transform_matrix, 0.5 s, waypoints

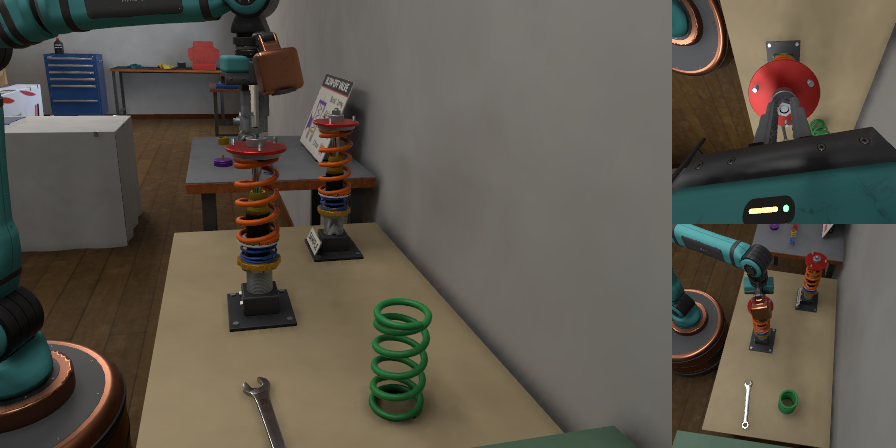R 543 -351 380, 0 0 -100, 100 -10 0, 18. Camera 194 -1256 529, 47 82 -33, 87 -49 3
matrix: 0.099 0.995 0.002 0.543 0.995 -0.099 -0.004 -0.351 -0.004 0.003 -1.000 0.380; gripper: 0.018

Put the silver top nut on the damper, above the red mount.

matrix: 0.097 0.995 0.002 0.543 0.995 -0.097 -0.003 -0.351 -0.003 0.002 -1.000 0.378; gripper: 0.033
